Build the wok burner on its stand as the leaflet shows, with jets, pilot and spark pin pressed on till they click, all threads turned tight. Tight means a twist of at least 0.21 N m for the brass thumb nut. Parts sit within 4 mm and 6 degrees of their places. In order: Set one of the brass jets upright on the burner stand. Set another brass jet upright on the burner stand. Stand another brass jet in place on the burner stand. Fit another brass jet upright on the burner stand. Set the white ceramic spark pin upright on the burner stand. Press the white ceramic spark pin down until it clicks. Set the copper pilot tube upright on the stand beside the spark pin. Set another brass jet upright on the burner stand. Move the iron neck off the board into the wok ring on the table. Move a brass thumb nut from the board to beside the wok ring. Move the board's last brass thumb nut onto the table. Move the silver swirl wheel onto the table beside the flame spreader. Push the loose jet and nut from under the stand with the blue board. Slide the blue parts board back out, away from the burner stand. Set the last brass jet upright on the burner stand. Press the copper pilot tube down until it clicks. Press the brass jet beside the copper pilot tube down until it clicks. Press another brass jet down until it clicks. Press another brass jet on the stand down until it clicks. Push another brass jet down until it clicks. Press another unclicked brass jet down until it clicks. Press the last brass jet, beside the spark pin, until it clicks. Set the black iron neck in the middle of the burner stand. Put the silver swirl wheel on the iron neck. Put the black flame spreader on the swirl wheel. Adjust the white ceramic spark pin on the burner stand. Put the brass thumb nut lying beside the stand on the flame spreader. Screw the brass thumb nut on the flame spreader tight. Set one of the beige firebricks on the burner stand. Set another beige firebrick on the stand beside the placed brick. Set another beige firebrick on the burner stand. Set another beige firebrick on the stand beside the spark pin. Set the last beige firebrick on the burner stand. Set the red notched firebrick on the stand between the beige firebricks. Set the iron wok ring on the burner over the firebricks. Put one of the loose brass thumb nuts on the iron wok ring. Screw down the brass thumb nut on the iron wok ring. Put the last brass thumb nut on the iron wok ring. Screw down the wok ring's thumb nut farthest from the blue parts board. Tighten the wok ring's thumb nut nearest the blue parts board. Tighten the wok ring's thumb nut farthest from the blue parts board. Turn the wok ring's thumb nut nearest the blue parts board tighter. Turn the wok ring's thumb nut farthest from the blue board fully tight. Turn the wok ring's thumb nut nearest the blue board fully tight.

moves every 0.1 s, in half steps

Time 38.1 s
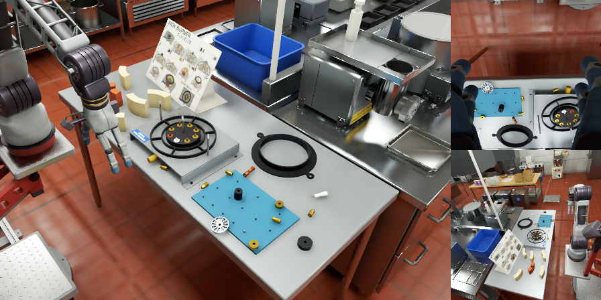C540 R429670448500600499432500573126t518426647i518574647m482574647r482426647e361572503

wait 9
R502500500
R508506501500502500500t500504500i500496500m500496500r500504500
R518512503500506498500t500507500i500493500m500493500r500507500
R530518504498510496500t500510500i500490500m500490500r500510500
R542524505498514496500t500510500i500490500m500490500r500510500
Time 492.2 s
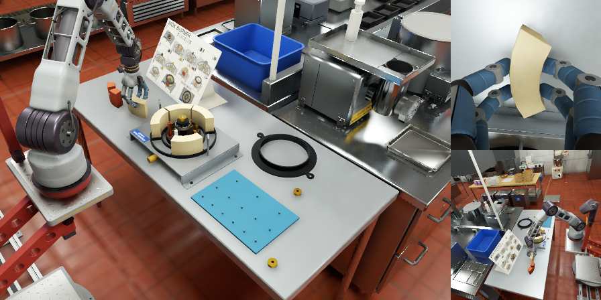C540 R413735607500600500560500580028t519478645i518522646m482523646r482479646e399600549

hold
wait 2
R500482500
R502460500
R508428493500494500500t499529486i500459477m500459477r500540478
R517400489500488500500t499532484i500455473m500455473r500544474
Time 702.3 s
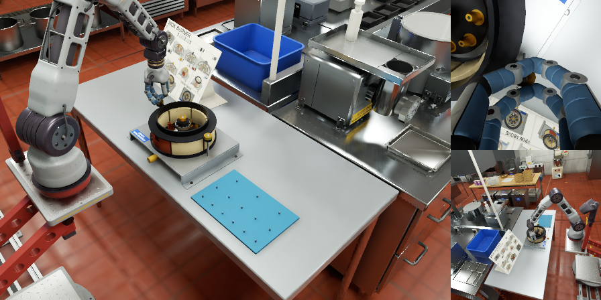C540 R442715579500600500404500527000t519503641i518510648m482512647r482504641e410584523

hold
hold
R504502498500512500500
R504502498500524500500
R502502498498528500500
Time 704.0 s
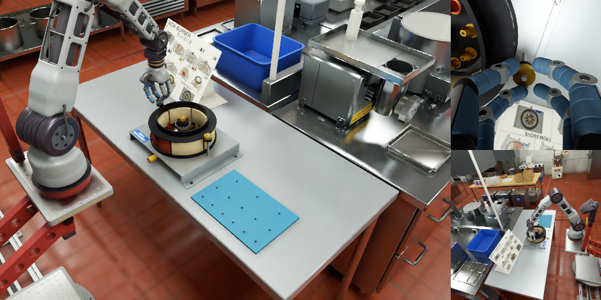C540 R443714579500600500412500548021t518481646i518518646m482519646r482489644e410584523

Rt499485503i500508501r500475506
Rt500497500i500503500r500490501
R500500500500496500500t500502500r500499500
R500500500500484500500t500504499m500501500r500504499
R500500500500470500500
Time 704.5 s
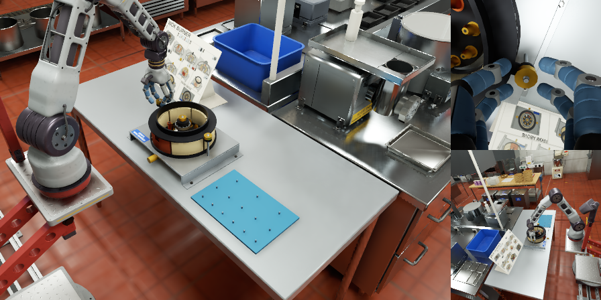C540 R443715579500600500409500541032t518476647i518523647m482523647r482475647e410584523

R500500500500464500500
R500500500500466500500
R500500500500478500500
hold
hold
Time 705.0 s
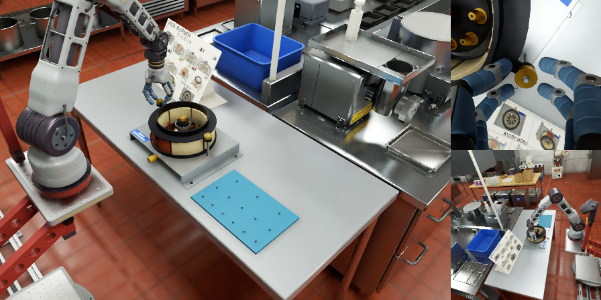C540 R443715579500600500402500522031t518477646i518523647m482523647r482477647e410584523

R500500500502510500500t500501500i500498500m500498500r500502500
R500500500502518500500t500505500i500494500m500494500r500505500
R500500500500514500500t500508500i500491500m500491500r500508500
Rt500510500i500489500m500489500r500510500
Rt500504500i500494500m500494500r500505500
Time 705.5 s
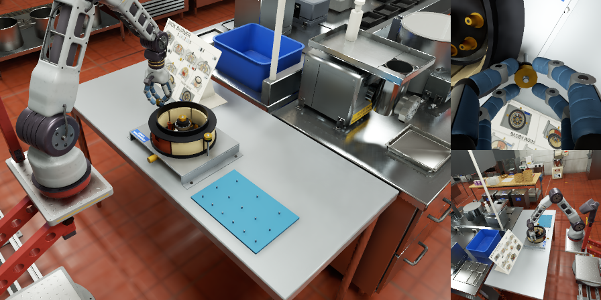C540 R443715579500600500405500530013t518486646i518514647m482514647r482485647e410584523

Rt500504500i500495500m500495500r500505500
Rt500501500i500497499m500497499r500503499
Rt500505498i500492497m500492497r500508497
Rt500509497i500486494m500487494r500513495
Rt500511495i500483492m500484492r500515493
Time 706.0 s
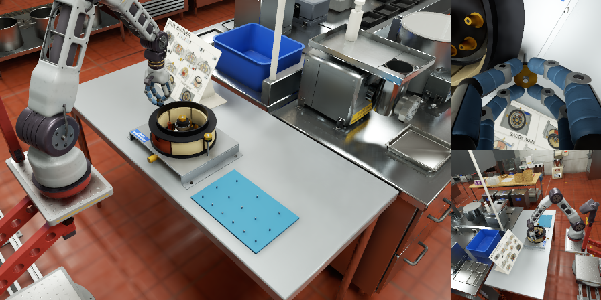C540 R443715579500600500405500530004t518490645i518510646m482508645r482491645e410584523

R500500500t500509496m500486493
Rm500487494
Rr500508496
Rm500488495r500508497
Rt500510495i500482491m500485493r500511495
